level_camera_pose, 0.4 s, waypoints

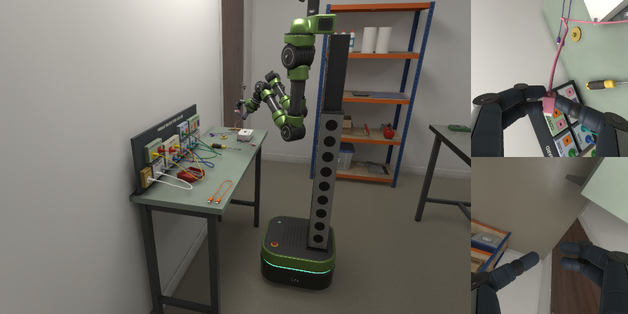R 317 492 2305, -2 95 30, -95 7 -29, 26, tips 0 -22 130, 12 21 131, -12 21 131. L 9 450 1878, -72 44 53, 15 85 -50, 10, tips 0 14 127, 12 -13 130, -12 -14 130. Base. Camera 1544, 0 37 93, 100 0 0
R579623826498595530405507471026t500500500i500500500m500500500 L502613720428544553515585450010t500500500i500500500m500500500 B500500500

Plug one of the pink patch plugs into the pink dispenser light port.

Rm500501500 L502606720437552558474556422000t500493497i500510494m500508496
